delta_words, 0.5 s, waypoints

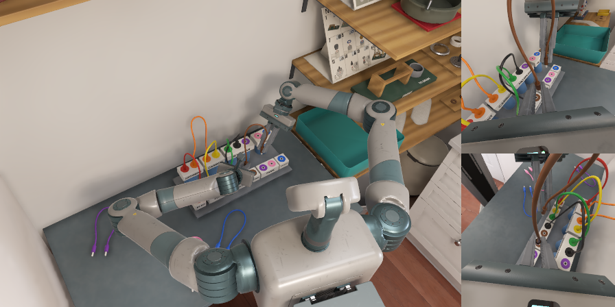R 173 1340 1098, -35 85 -39, -78 -3 63, 13. L 102 1347 1017, 29 60 75, 93 0 -36, 13. Base. Camera 1559, 3 78 62, 100 -3 0

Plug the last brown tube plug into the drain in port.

R left 25 down 103 away 4 ccw 10 tipright 2 close 13 L left 9 down 100 away 31 tipaway 1 ccw 12 close 13 B500500500
